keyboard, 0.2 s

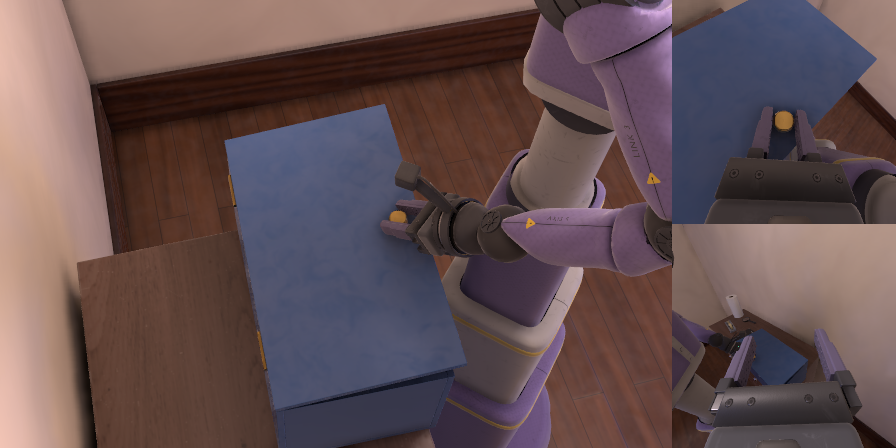R 89 559 892, -54 7 -84, -84 -6 54, 68. L 105 918 578, -60 63 50, 58 -9 81, 25. Camera 2015, 2 85 53, 100 -3 0

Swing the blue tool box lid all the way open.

R> a1 s1 L> a10 r24 s2 i1 q4 l6 x3
